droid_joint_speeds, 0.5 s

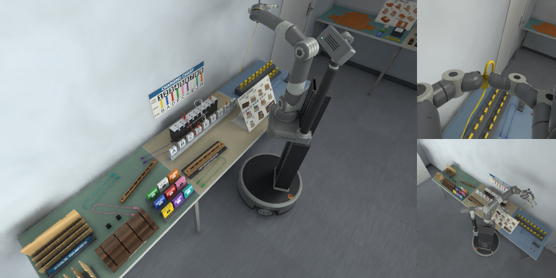R joints 65 -8 23 95 135 -61 -5, 358 -500 741, -1 -95 -32, -100 -1 5, 5, tips 0 -17 158, 30 108 171, 0 12 161, -30 106 172. Torso joints 798. Base. Camera 296 1301 1442, 15 -63 -76, -97 -23 0

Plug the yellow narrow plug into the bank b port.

[0.00, 0.00, 0.00, 0.00, 0.00, 0.00, 0.00, 1.00, 0.000, 0.000, 0.000, 0.000, 0.000, 0.000, 0.000, 0.000, 0.000, 0.000, 0.000, 0.000, 0.000, 0.000, 0.000, 0.000]
